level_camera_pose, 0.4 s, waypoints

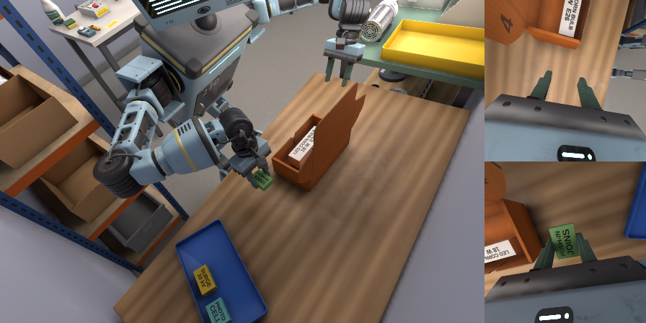R -81 665 438, 14 98 -15, -72 0 -70, 41. L 199 609 761, -23 93 -27, -75 1 66, 50. Base. Camera 776, -16 78 60, 98 20 0
R480666359514598485428500430041 L550652440477593473425501566050 B500500500

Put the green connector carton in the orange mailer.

R517665377516598486433500426039
